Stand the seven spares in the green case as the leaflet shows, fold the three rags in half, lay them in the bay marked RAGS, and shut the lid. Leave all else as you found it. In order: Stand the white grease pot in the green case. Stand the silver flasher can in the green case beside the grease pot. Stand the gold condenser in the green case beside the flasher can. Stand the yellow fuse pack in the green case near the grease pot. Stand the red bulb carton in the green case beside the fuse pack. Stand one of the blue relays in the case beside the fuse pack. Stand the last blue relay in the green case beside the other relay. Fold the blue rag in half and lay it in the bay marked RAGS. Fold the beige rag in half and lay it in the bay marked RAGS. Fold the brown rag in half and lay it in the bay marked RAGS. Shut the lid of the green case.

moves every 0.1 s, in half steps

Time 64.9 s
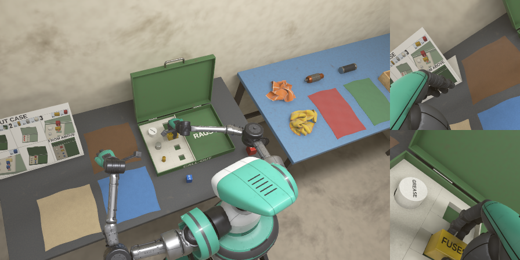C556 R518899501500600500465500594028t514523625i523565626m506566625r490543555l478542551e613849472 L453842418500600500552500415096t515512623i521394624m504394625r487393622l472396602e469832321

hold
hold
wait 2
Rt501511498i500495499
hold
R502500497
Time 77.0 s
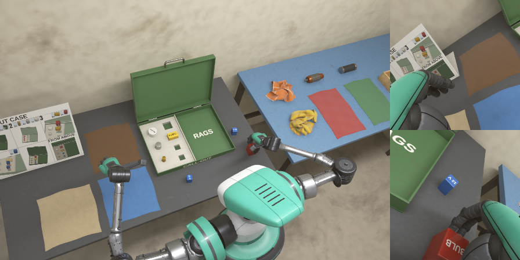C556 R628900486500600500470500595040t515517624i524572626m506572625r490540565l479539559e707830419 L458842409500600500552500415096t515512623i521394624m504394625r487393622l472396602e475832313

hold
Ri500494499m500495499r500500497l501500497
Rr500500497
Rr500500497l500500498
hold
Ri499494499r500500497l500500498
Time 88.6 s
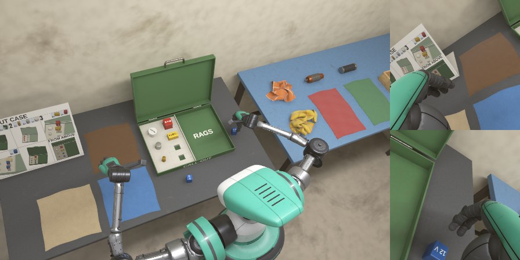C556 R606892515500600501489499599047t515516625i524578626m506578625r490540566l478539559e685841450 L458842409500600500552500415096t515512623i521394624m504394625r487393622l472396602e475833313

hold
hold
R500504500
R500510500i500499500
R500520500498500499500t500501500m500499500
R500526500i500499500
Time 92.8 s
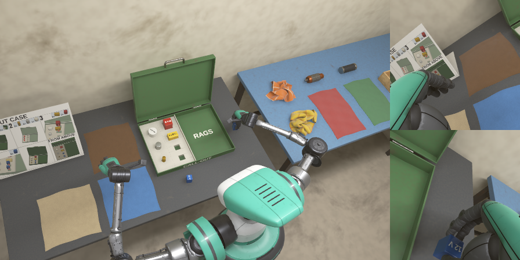C556 R604889514500600500489500599024t515526624i524565626m506565625r490542556l478542551e684841451 L458842409500600500552500415096t515512623i521394624m504394625r487393622l472396602e475833313

R444476477500494500500
R425486470500492500500
R415492466500492500500
R412494464500490500500e441502534
R413496465500490500500
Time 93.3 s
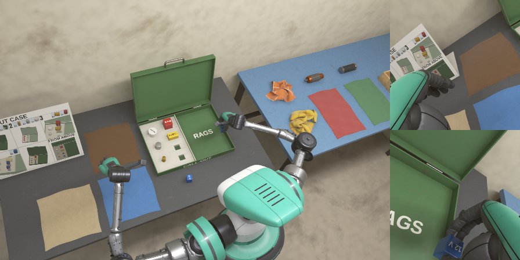C556 R584886506500600500481500598024t515526624i524565626m506565625r490542556l478542551e673843458 L458842409500600500552500415096t515512623i521394624m504394625r487393622l472396602e475833313

R413494465500492500500
R414496463500492500500
R412496464499490502500
R412498467499490502500
R412500467502492501500
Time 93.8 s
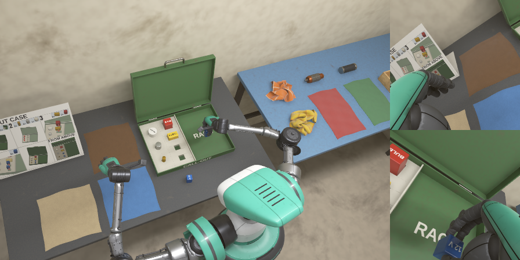C556 R562885498500600499474501597024t515526624i524565626m506565625r490542556l478542551e655844465 L458842409500600500552500415096t515512623i521394624m504394625r487393622l472396602e475833313

R412504467502492501500
R412506467500492500500
R412506467500492500500
R412504467500492500500
R414506468501492503500
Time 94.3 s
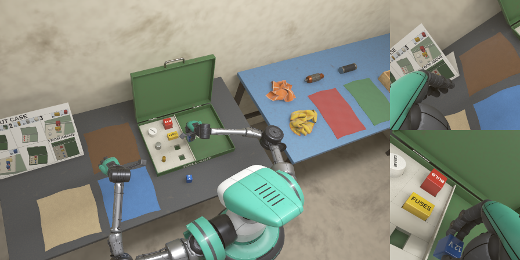C556 R539886489501600500467501594024t515526624i524565626m506565625r490542556l478542551e635845467 L458842409500600500552500415096t515512623i521394624m504394625r487393622l472396602e475833313

R422508470501492503500
R436514474500492500500
R457524483500496500500
R473532490
R487534494
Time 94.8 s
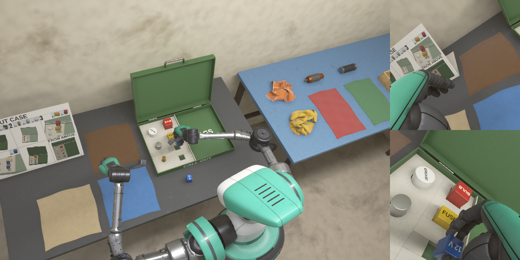C556 R526892485500600500463501593024t515526624i524565626m506565625r490542556l478542551e622847465 L458842409500600500552500415096t515512623i521394624m504394625r487393622l472396602e475833313

R493530496
R495522497
R497516498
hold
hold
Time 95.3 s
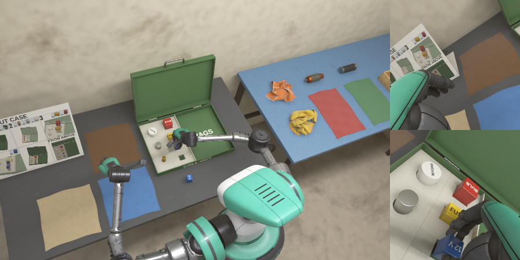C556 R525897484500600500463500593024t515526624i524565626m506565625r490542556l478542551e620849464 L458842409500600500552500415096t515512623i521394624m504394625r487393622l472396602e475833313

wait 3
R500500500
R498502499
R498506499
R498508499
R500510500
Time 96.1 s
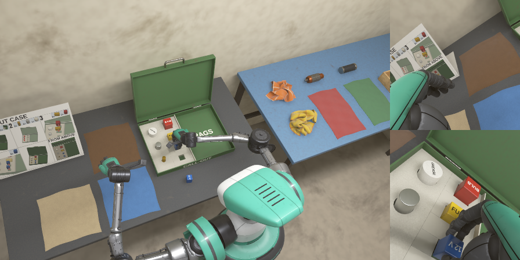C556 R525898484500600500464500593024t515526624i524565626m506565625r490542556l478542551e620850464 L458842409500600500552500415096t515512623i521394624m504394625r487393622l472396602e475833313

R501508498
R501508498
R500508500
R500510500
R500510500
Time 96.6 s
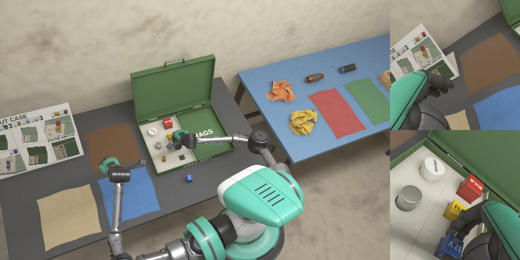C556 R525901484500600500463500593024t515526624i524565626m506565625r490542556l478542551e620851464 L458842409500600500552500415096t515512623i521394624m504394625r487393622l472396602e475833313

R500508500
R500508500
R501508498
R503510499
R500498500
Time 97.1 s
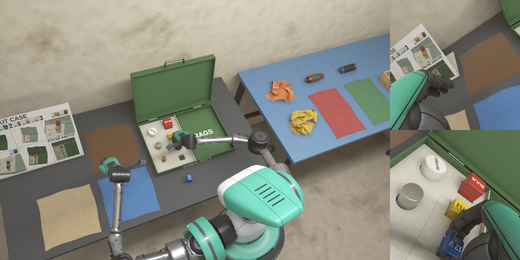C556 R525902484500600500463500593023t515526624i524564626m506565625r490542556l478542551e620851463 L458842409500600500552500415096t515512623i521394624m504394625r487393622l472396602e475832313

R500498500
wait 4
Rt500508499i499495499m500498500
Rt500502500i500499500m500499500
Rt500499500i500501500m500501500
Rt500499500i500501500
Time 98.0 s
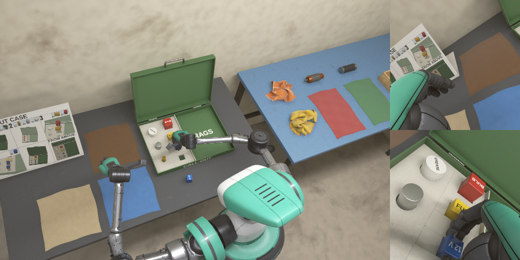C556 R525902484500600500463500593026t515525625i524565626m506566625r490542556l478542551e620851463 L458842409500600500552500415096t515512623i521394624m504394625r487393622l472396602e475833313

Rt500498500i500502500m500502500
Rt500498500i500503500m500503500
Rt500496500i500507500m500505500r500499502l500499501
Rt500497500r500499504l500499504
Rl501498506
Ri500500499m500501500r500499506l500500504
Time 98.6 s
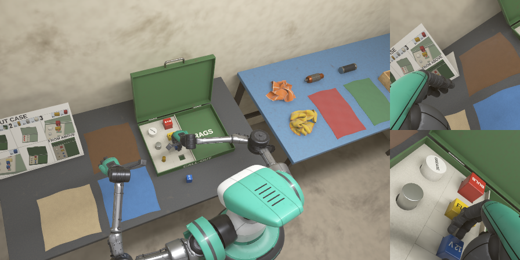C556 R525902484500600500463500593037t515521625i524573626m506572625r490541559l478540554e620851463 L458842409500600500552500415096t515512623i521394624m504394625r487393622l472396602e475833313

Rl500500503
Rr500499505
Rr500500502l500500502
Rr500500502
Rl501500501
R503496499l501499501
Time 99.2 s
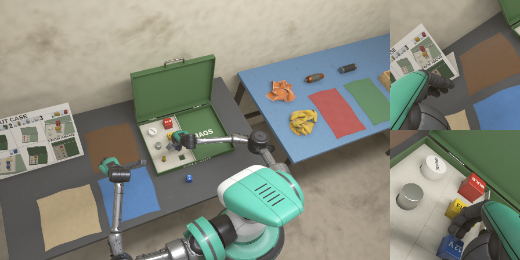C556 R525902484500600500463500593037t515521625i524572625m506572625r490540566l478540558e620851463 L458842409500600500552500415096t515512623i521394624m504394625r487393622l472396602e475833313

R503484499
R500470500
R498456499
R500450496i500501500m500501500
R508454484500502500500
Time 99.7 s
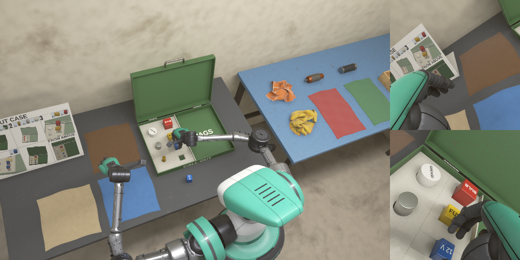C556 R525894484500600500464500593037t515521625i524572625m506572625r490540566l479539559e620848464 L458842409500600500552500415096t515512623i521394624m504394625r487393622l472396602e475833313

R514462466500504500500t500499499i500502500m500502500
R520476444500508500500
R525486429501510498500t500498500i500502500m500502500
R531490420501510498500
R533492417498510499500t501498500i500502500m500502500
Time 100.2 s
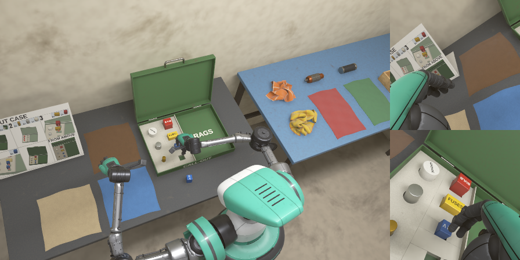C556 R530888470500600501470499595041t514519624i524575625m506575625r490540566l479539559e622846465 L458842409500600500552500415096t515512623i521394624m504394625r487393622l472396602e475833313

R533492417498512499500m500501500
R531494416498512499500t500498500i500502500m500502500e487480499
R529494415498512499500m500501500e481460500
R530494417500510500500m500501500e478452498
R526502427499510497500t500499500m500501500e475460494
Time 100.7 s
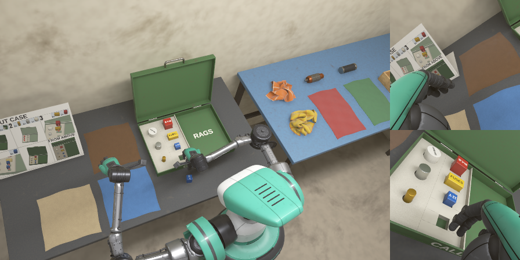C556 R538887448499600500479499598046t515517624i524577625m506577625r490540566l479539559e619840465 L458842409500600500552500415096t515512623i521394624m504394625r487393622l472396602e474833313

R522510441499508497500e476468492
R515520460e483472494
R510526476e488478497
R505520489e492480497
R503516492e495486497
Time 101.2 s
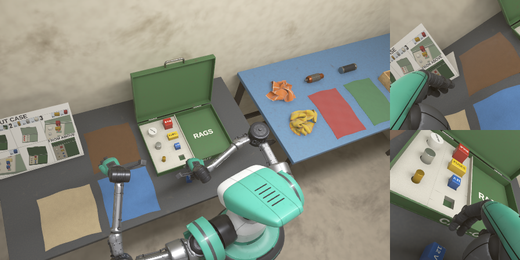C556 R542891439500600500483500598047t515516624i524577625m506578625r490540566l479539559e615833463 L458842409500600500552500415096t515512623i521394624m504394625r487393622l472396602e474833313

hold
hold
hold
hold
hold
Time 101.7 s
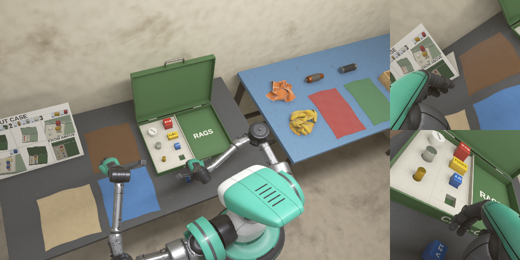C556 R542892438500600500483500598047t515516624i524577625m506578625r490540566l479539559e614832463 L458842409500600500552500415096t515512623i521394624m504394625r487393622l472396602e475832313

R500500500
R500506500
R500514500t500501500
R500520500m500499500
R500526500m501500500
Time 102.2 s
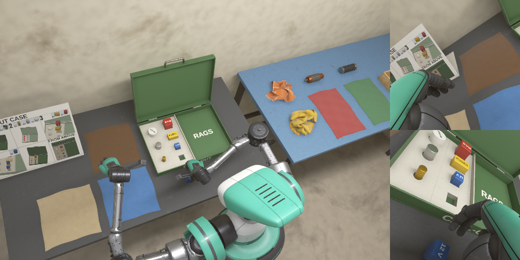C556 R541894439500600500483500598046t515516624i524577625m506578625r490540566l479539559e614834463 L458842409500600500552500415096t515512623i521394624m504394625r487393622l472396602e475832313

R500528500t500505500i499498500m500498500r500500499
R500528500t500501500i500499500r499500500
R500524500t500503500i500499500r500500499
R500522500t500499500r500500501
R498516499
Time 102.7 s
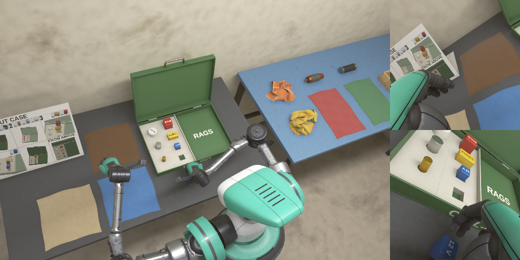C556 R541901439500600500483500598042t515519624i524576625m506576625r490540566l479539559e613837463 L458842409500600500552500415096t515512623i521394624m504394625r487393622l472396602e475832313

R498512499
R500506500t500499500
R502502501500502500500
hold
Rt500505500i500496500m500495500
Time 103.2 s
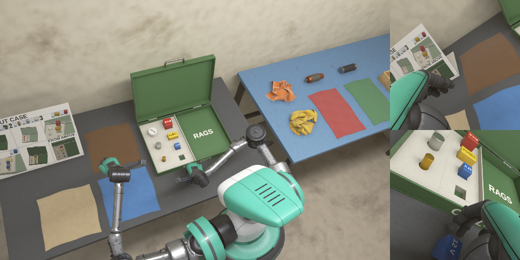C556 R541903439500600500483500599043t515518624i524576625m506576625r490540567l479539559e613837463 L458842409500600500552500415096t515512623i521394624m504394625r487393622l472396602e475832313

hold
Ri500496500m500495500
Rt500504500i500496500m500495500
Ri500496500m500495500
Rt500504500i500496500m500495500
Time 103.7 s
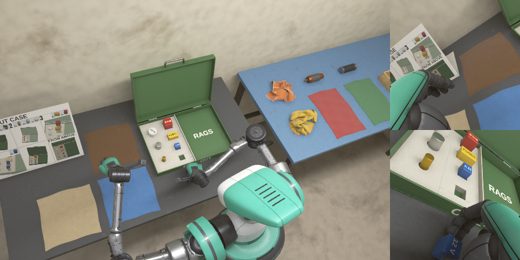C556 R541903439500600500483500599029t515524624i524569625m506567625r490540567l479539559e613837463 L458842409500600500552500415096t515512623i521394624m504394625r487393622l472396602e475832313

Rt500504500i500496500m500495500
Rt500499500i500496500m501500500
Rt500499500i500496501m500501500
Rt500504499i500501500m500498499r500500499
Rt501510498i499499499m499495498r500500498l500500499
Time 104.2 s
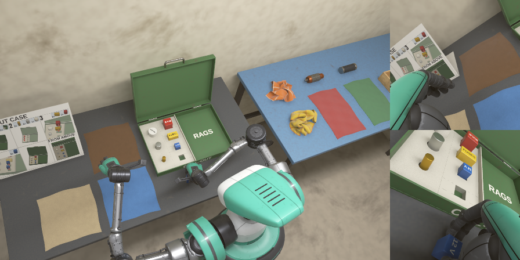C556 R541903439500600500483500599026t515524624i524566626m506566625r490540566l479539559e613837463 L458842409500600500552500415096t515512623i521394624m504394625r487393622l472396602e475832313

Rt501513497i499498498m500494498r500500497l501500497
Rt501511498i499496499r500500497
Rt500509498r500500497l501501497
Rr500500497
Rr500500497l500500498
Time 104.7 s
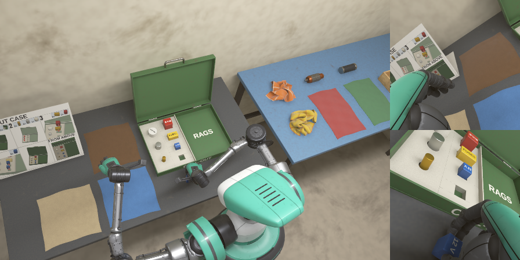C556 R541903439500600500483500599024t515527624i523566625m507566625r490540562l479540555e613837463 L458842409500600500552500415096t515512623i521394624m504394625r487393622l472396602e475832313

Rr500500497l500500498
hold
Ri500496499r500501497l500501498
R500492500
R500478500
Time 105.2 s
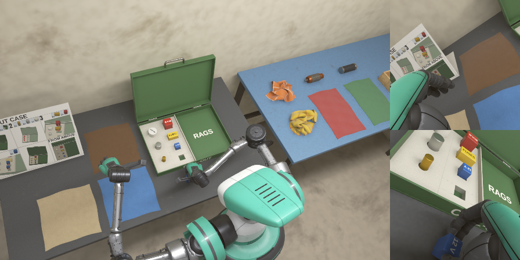C556 R541902439500600500483500599024t515527624i524566625m507566625r490540557l478541552e613837463 L458842409500600500552500415096t515512623i521394624m504394625r487393622l472396602e475832313

R499462502m499494498r500501499l500501499
R499450502
R497446505
R496446510r499501499
R494456522500496500500e513454501
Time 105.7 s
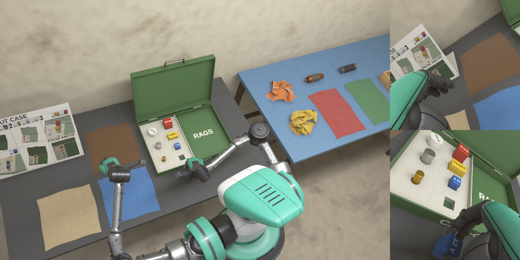C556 R541890440500600500483500599024t515527624i524566625m506565625r490542556l478542551e614832463 L458842409500600500552500415096t515512623i521394624m504394625r487393622l472396602e475832313

R488470542500490500500e521460504
R482484559500488500500e531474507
R477494571500486500500
R476496577499484502500
R477500575499484502500
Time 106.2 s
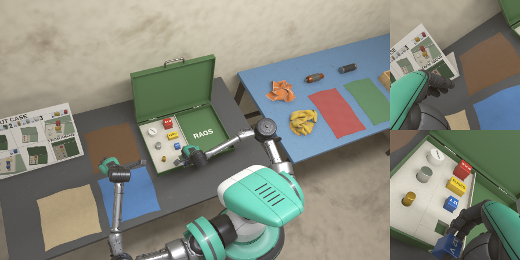C556 R536887456500600499471501596024t515527624i524566625m506565625r490542556l478542551e621826464 L458842409500600500552500415096t515512623i521394624m504394625r487393622l472396602e475832313

R479500572500486500500
R481506561502486501500
R486518545502490501500
R491528525
R497534512
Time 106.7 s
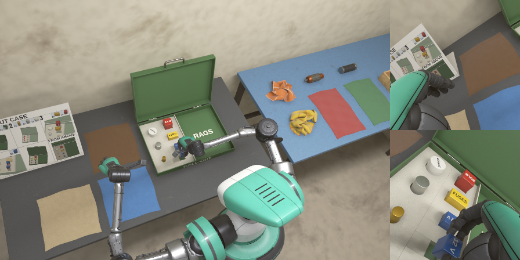C556 R532891469500600500464500593024t515527624i524566625m506565625r490542556l478542551e623828465 L458842409500600500552500415096t515512623i521394624m504394625r487393622l472396602e475832313

R500532504
R499528502
R500520500
R500512500
hold
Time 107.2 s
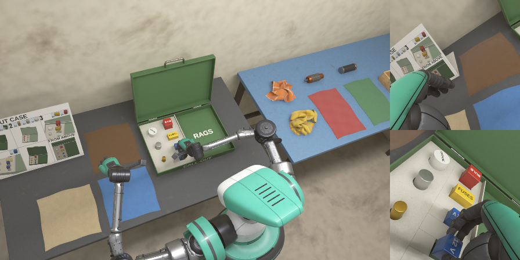C556 R532897469500600500464500593024t515527624i524566625m506565625r490542556l478542551e623831465 L458842409500600500552500415096t515512623i521394624m504394625r487393622l472396602e475832313

hold
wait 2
R500500500500498500500t499509498r500501499
R500500500500488500500
R502502501500480500500
R503502499499484502500
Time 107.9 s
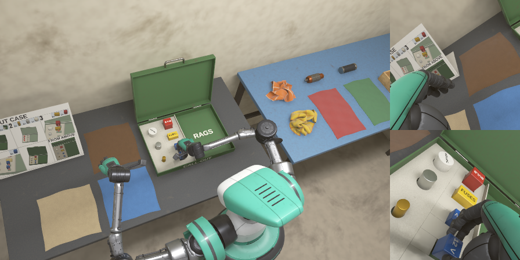C556 R532897469500600500457500590024t515527624i524566625m506565625r490543556l478542551e624831466 L458842409500600500552500415096t515512623i521394624m504394625r487393622l472396602e475832313

R503504499
R501506498
R500508500
R500510500
R500510500
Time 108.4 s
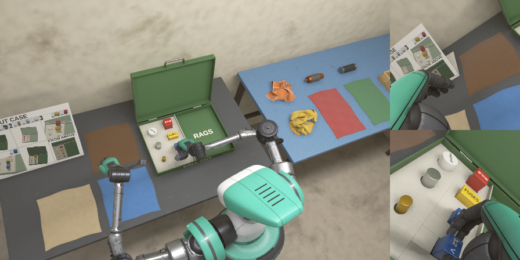C556 R532899469500600500454500589024t515527624i524566625m506565625r490543556l478542551e625832466 L458842409500600500552500415096t515512623i521394624m504394625r487393622l472396602e475832313

R500510500
R500508500
R500508500
R501508498
R501510498
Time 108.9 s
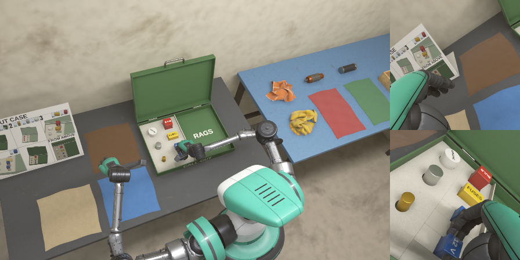C556 R532901469500600500455500589024t515527624i524566625m506565625r490543556l478542551e625833466 L458842409500600500552500415096t515512623i521394624m504394625r487393622l472396602e475832313

R500510500
R500510500
R500498500
hold
hold
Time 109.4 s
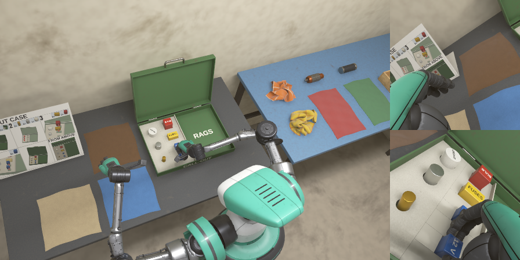C556 R532902469500600500455500589024t514527624i524566625m506565625r490543556l478542551e625834466 L458842409500600500552500415096t515512623i521394624m504394625r487393622l472396602e475832313

hold
R503500499
hold
Rt500506499i500497499m500497499
Rt500501500i500499500m500499500
